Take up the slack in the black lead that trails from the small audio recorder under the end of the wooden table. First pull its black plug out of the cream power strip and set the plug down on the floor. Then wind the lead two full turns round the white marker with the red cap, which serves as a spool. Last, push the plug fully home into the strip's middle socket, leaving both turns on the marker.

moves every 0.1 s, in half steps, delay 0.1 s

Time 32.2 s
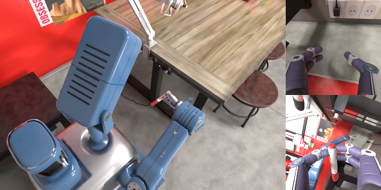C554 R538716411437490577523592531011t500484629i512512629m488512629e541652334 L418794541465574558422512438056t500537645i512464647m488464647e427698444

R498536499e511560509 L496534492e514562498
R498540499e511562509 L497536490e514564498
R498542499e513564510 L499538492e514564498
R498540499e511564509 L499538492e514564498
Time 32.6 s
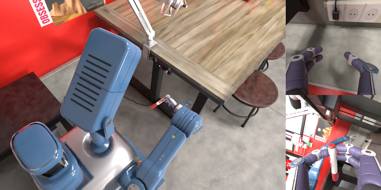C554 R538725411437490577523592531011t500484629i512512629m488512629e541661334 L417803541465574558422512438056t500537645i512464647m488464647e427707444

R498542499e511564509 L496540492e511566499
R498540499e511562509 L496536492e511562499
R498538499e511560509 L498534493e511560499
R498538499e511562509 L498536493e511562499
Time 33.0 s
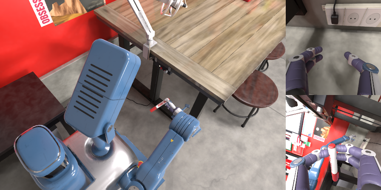C554 R538734411437490577523592531011t500484629i512512629m488512629e542670334 L417812541465574558422512438056t500537645i512464647m488464647e427716444

R498540499e511562509 L498538493e511564499
R497542498e511562509 L498540493e511564499
R498542499e512562507 L499538492e511562499
R498538499e511560506 L499536492e511558499
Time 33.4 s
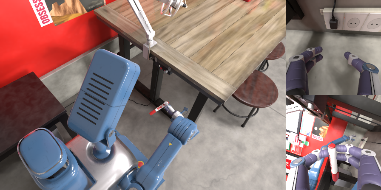C554 R538743411437490577523592531011t500484629i512512629m488512629e542679334 L417821542465574558422512438056t500537645i512464647m488464647e427726444

R500540497t500519487i500484490m500484490e511562506 L498536493e510562497
R498544499e512564507 L498542493e511566499
R498540499e511562509 L498538493e511562499
R498540499e511562509 L498540493e510562497
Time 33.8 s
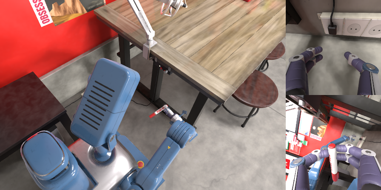C554 R538753411437490577523592531011t500484629i512512629m488512629e542688334 L417830541465574558422512438056t500537645i512464647m488464647e427735444

R498540499e509560507 L498538493e508562499
R498542499e509562507 L498540493e508562499
R498540499e508560506 L498536493e508560499
R498532499e506556505 L498530493e506552499
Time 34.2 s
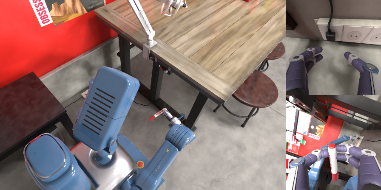C554 R538763411437490577523592531011t500484629i512512629m488512629e541700334 L417840541465574558422512438056t500537645i512464647m488464647e427746444

R498524499e506548505 L498522493e506546499
R498520499e508542506 L498520493e508540499
R498512499 L499510494
R498508499 L499504494
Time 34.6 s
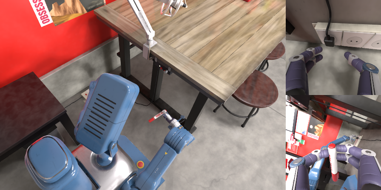C554 R538767411437490577523592531011t500484629i512512629m488512629e541705333 L417845541465574558422512438056t500537645i512464647m488464647e427751444

L498500493
hold
hold
hold
L497502500507504501500
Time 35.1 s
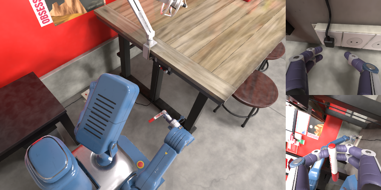C554 R538768411437490577523592531011t500484629i512512629m488512629e541705333 L417845541465574558422512438056t500537645i512464647m488464647e427751444

L498510509512506501500
L499518514516510502500
L499520517519512502500
L498524519519512502500
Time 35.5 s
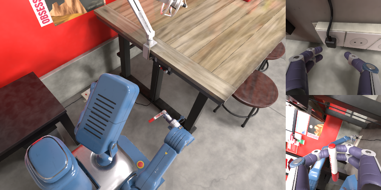C554 R538768411437490577523592531011t500484629i512512629m488512629e541705333 L417848545468568566419516444056t500537645i512464647m488464647e428758444

L498528516516510502500
L495528509
L493522502
L497514498
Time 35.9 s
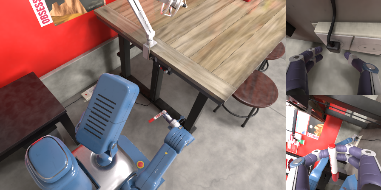C554 R538768411437490577523592531011t500484629i512512629m488512629e541705333 L417854549470561573416520449056t500537645i512464647m488464647e429768442

L498510496
L498502493
hold
hold
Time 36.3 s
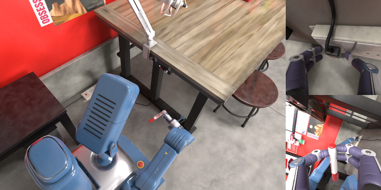C554 R538768411437490577523592531011t500484629i512512629m488512629e541705333 L417857551470561573416520450056t500537645i512464647m488464647e429776440

Lt500495500i500505500m500505500
hold
Li500505500m500505500
Lt500495500i500505500m500505500
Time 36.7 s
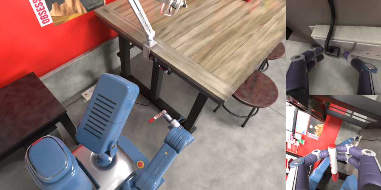C554 R538768411437490577523592531011t500484629i512512629m488512629e541705333 L417857551470561573416520450049t500533645i512468647m488468647e429776440

Lt500495500i500505500m500505500
Li500505500m500505500
Lt500495500i500505500m500505500
Lt500495500i500505500m500505500
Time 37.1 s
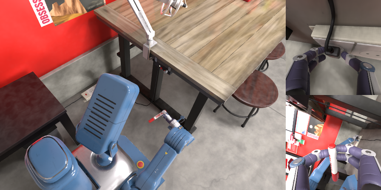C554 R538768411437490577523592531011t500484629i512512629m488512629e541705333 L417857551471561573416520450038t500529645i512473647m488473647e429776440

L497494488i500505500m500505500
Lt500501500i500500499m500505500
Lt500499500i500502500m500501500
Lt500484495i500514496m500512496
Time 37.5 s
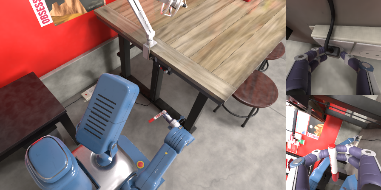C554 R538768411437490577523592531011t500484629i512512629m488512629e541705333 L416857550471561573416520450035t500527646i512474647m488477647e429775440

Lt500469487i500525491m500523491
Li500525491m500523491
Lt500469484i500529488m500522491
Lt500466482i500532487m500524490
Lt500463479i500534485m500527488
hold
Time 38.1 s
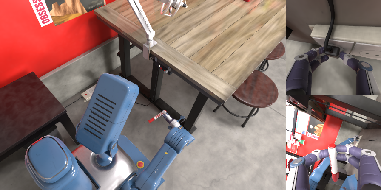C554 R538768411437490577523592531011t500484629i512512629m488512629e541705334 L416857550471561573416520450028t500523644i512475647m488481645e428775440

Li500534484
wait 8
L500492490
L500488490
L499484489
L499480489
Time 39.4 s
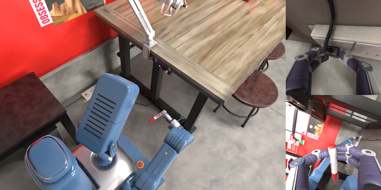C554 R538768411437490577523592531011t500484629i512512629m488512629e541705334 L416857550471561573416520450028t500523644i512475647m488481646e429774441

R500496497 L500476490
L499472492
L499468492i500533485m500528487
L499462492
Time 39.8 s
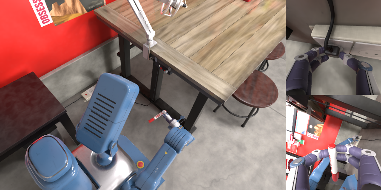C554 R538768411437490577523592531011t500484629i512512629m488512629e541705333 L416857550471562573416520450028t500522644i512474647m488480646e428772441

L501454493
L500456490
L497472490
L496472492
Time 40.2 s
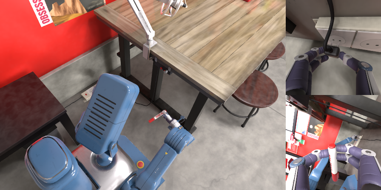C554 R538768411437490577523592531011t500484629i512512629m488512629e541705333 L416850550471561573416520450027t500522644i512474647m488480646e428764443

L497470490
L499476489
L499484492
hold
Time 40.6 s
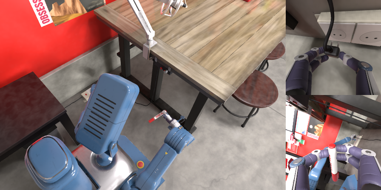C554 R538768411437490577523592531011t500484629i512512629m488512629e541705333 L416846550471561573416520450027t500522644i512474647m488480646e427758444

hold
hold
hold
L506498476
L513498460
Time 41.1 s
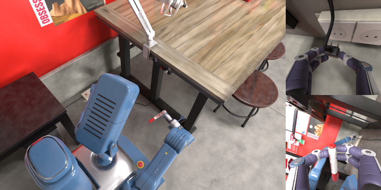C554 R538768411437490577523592531011t500484629i512512629m488512629e541705333 L416846550471561573416520450027t500522644i512474647m488480646e427758444

L526498444
L534502433
L539504424
L541506415498498499500
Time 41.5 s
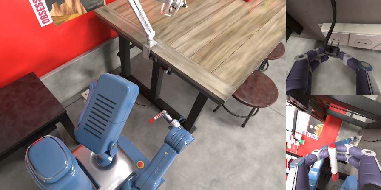C554 R538768411437490577523592531011t500484629i512512629m488512629e541705333 L423847538471561574416520450027t500522644i512474647m488480646e427747444

L540508412498496496500
L539510411496494495500
L539510411494494495500
L539510414494494495500
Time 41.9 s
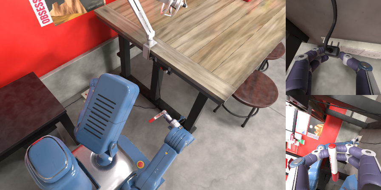C554 R538768411437490577523592531011t500484629i512512629m488512629e541705333 L431849522471562572417522448027t500522644i512474647m488480646e429741443

L539510411494494495500
L539512411494494495500
L540510412495494496500
L539512414495494496500
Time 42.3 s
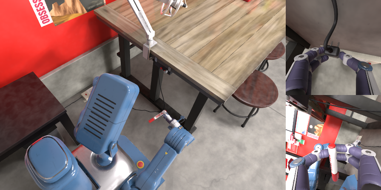C554 R538768411437490577523592531011t500484629i512512629m488512629e541705333 L441852501470567568421523443027t500522644i512474647m488480646e440735440

L542514413495494496500
L545516416
L542516426
L536518437498500499500
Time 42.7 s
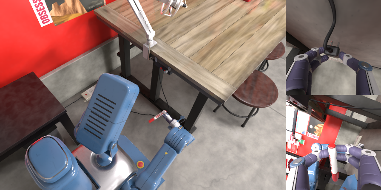C554 R538768411437490577523592531011t500484629i512512629m488512629e541705333 L450855485469569566423523440027t500522644i512474647m488480646e452735435

L531524450
L521526466
L512522481
L506516489
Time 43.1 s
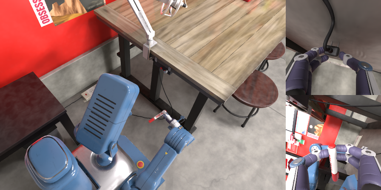C554 R538768411437490577523592531011t500484629i512512629m488512629e541705333 L457860475469569566423523440027t500522644i512474647m488480646e465738429

hold
L500502497
hold
L498500499500500500500
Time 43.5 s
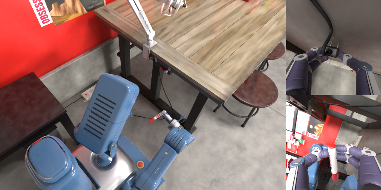C554 R538768411437490577523592531011t500484629i512512629m488512629e541705333 L458862473470569565423523440027t500521644i512474647m488480646e466740428

Lm500530485
hold
hold
L498498499500500500500
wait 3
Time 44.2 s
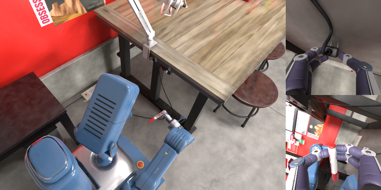C554 R538768411437490577523592531011t500484629i512512629m488512629e541705333 L458862473470570565424523440027t500521644i512474647m488480646e466740428

L498498499500500500500
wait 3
Lt500470485i500530489m500526488
Lt500487495i500513497m500511496
Lt500501500i500499500m500499500
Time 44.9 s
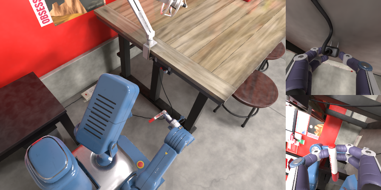C554 R538768411437490577523592531011t500484629i512512629m488512629e541705333 L458862473470570565424523439028t500521644i512473647m488480646e466739428

Lt500503500i500498500m500497500
Lt500504500i500496500m500495500
Lt500512501i500490500m500486500
Lt500514501i500491499
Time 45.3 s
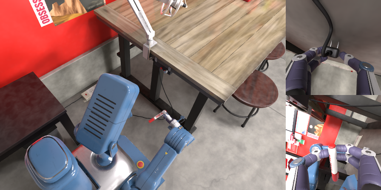C554 R538768411437490577523592531011t500484629i512512629m488512629e541705333 L458862473470570565424523440035t500525644i512470647m488476646e466740428

Rm500484491 Lt500510501i500496499
Lt500504501
hold
hold
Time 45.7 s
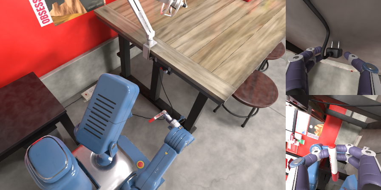C554 R538768411437490577523592531011t500484629i512512629m488512629e541705333 L458862473470570565424523440055t500536646i512464646m488465646e466740428

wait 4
L499492502
L499484502502500501500
L499476502
L497468500
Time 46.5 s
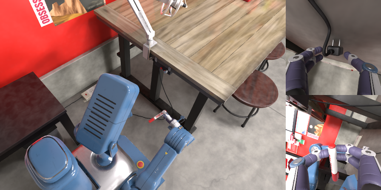C554 R538768411437490577523592531011t500484629i512512629m488512629e541705333 L458860473470569565424523440055t500536646i512464646m488465646e466739428

L497462500
L498462499
L500466500
L498472499
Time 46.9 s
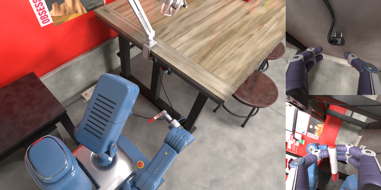C554 R538768411437490577523592531011t500484629i512512629m488512629e541705333 L458852473470569565424523440055t500536646i512464646m488465646e464732428

L498482499
hold
hold
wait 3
L500498500
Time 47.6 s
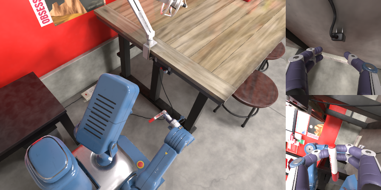C554 R538768411437490577523592531011t500484629i512512629m488512629e541705333 L458850473469569565424523440055t500536646i512464646m488465646e463728427

hold
L499498502
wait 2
L512482501492496497500t500496499i500503500m500503500
L526464502485492491500t500495499i500505500m500505500
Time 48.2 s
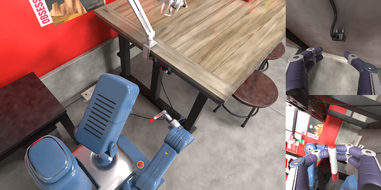C554 R538768411437490577523592531011t500484629i512512629m488512629e541705333 L458849473469570565424523439055t500536646i512465646m488465646e462727427

L540448501478488483500t500495500
L551444496470486477500t500496500i500505500m500505500
L560444491466488471500t500496500i500504500m500505500
L568448484464488465500t500496500i500504500
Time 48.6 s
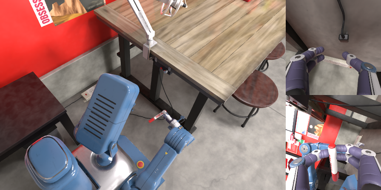C554 R538768411437490577523592531011t500484629i512512629m488512629e541705333 L467839473475584548433521429044t500531645i512470646m488470646e456713424

L570456478464490462500i500502500
L570464478463492459500t500487497i500510498m500509498
L568472477466492456500t500496499i500503499m500503499
L567478479469490456500t500489497i500509498m500509498
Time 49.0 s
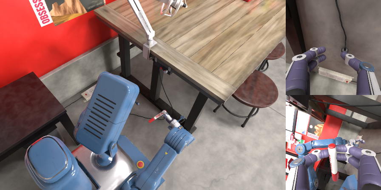C554 R538768411437490577523592531011t500484629i512512629m488512629e541705333 L483831468498597524443519420030t500523644i512476646m488476646e448706423

L563484481470488457500t500506502i500497501m500497501
L565490482469488456500
L562496482471486455500
L559502483471486455500m500497501
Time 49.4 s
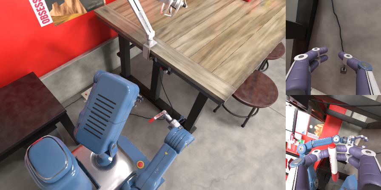C554 R538768411437490577523592531011t500484629i512512629m488512629e541705333 L497828465524597507455517413030t500524645i512476646m488477646e445707425

L560504481473484454500
L562506482473484454500
L562508479476484453500
L563508478477482452500
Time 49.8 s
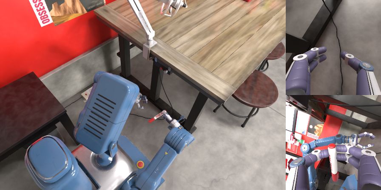C554 R538768411437490577523592531011t500484629i512512629m488512629e541705333 L513828461557582493472512405035t500527646i512474646m488474647e445715430

L562506475480482451500
L561504474482482451500
L555504472485482451500
L546504470487482455500
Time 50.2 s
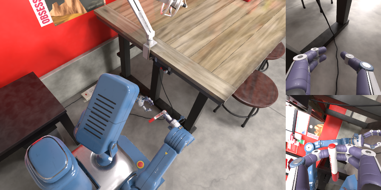C554 R538768411437490577523592531011t500484629i512512629m488512629e541705333 L525829457579560493486506401036t500527646i512474646m488474647e450722432

L536504470489482461500
L525502474492484468500
L516500479497488475500
L508500486498492483500
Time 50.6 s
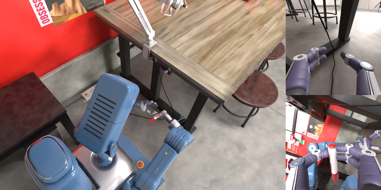C554 R538768411437490577523592531011t500484629i512512629m488512629e541705333 L535829452594534501501501400036t500527646i512474646m488474647e460733431

L503500492497496490500
L500498497
hold
hold
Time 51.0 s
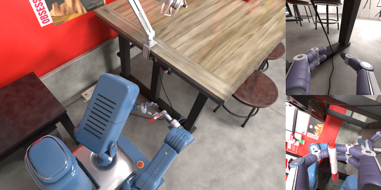C554 R538768411437490577523592531011t500484629i512512629m488512629e541705333 L536829451596528504504500400036t500527646i512474646m488474647e461735430

hold
L510506503498500499500
L524514506495500496500
L535524507491500495500
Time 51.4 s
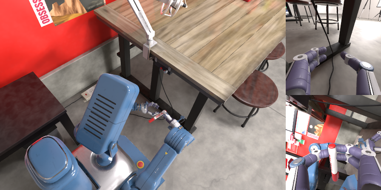C554 R538768411437490577523592531011t500484629i512512629m488512629e541705333 L537830451596527503504499400036t500527646i512474646m488474647e461735430

L543530510486498495500
L551536512485498493500
L556538513483498492500
L559538513483498492500
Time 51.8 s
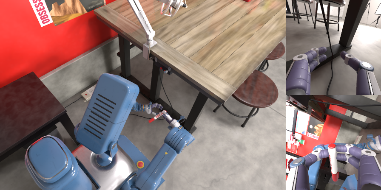C554 R538768411437490577523592531011t500484629i512512629m488512629e541705333 L549838454597523501504487401036t500527646i512474646m488474647e469750427

L559536513485498493500
L558528507491500495500
L554516502495500496500
L546508500498498499500
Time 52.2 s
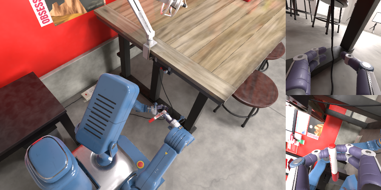C554 R538768411437490577523592531011t500484629i512512629m488512629e541705333 L560844456598519499503479402036t500527646i512474646m488474647e472763424

L535504497
L522502497
L515500497
hold
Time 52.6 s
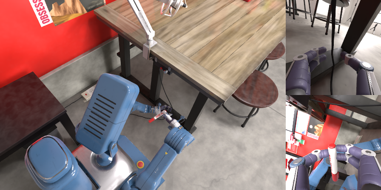C554 R538768411437490577523592531011t500484629i512512629m488512629e541705333 L568846456598519499503479402036t500527646i512474646m488474647e474771420

hold
L497496498
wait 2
L500496500t500495500i500504501m500505500
L503498500
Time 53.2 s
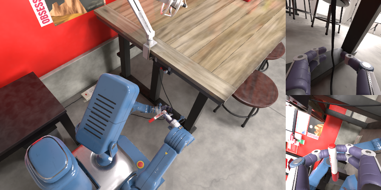C554 R538768411437490577523592531011t500484629i512512629m488512629e541705333 L568846456598519500504479402036t500527646i512474646m488474647e474771420

L504500501t500495500i500504500m500505500
L503498500t500495500i500506500m500505500
L500496500t500495500i500506500m500505500
Lt500495500m500505500
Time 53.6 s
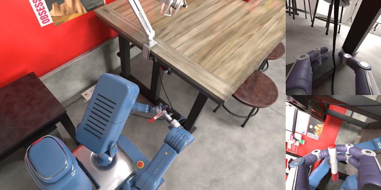C554 R538768411437490577523592531011t500484629i512512629m488512629e541705333 L569847457598519500504479402023t500520646i512480647m488480647e474773419

Lt500495500i500506500m500506500
Lt500495500i500506500m500505500
Lt500495500i500506500m500506500
Lt500495500i500506500m500506500
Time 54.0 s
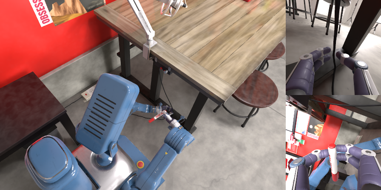C554 R538768411437490577523592531011t500484629i512512629m488512629e541705333 L569847457598519500504479402011t500514646i512486647m488486647e474774419

Lt500495500i500506500m500506500
Lt500495500i500506500m500506500
Lt500495500i500506500m500506500
Lt500495498i500505498m500504498
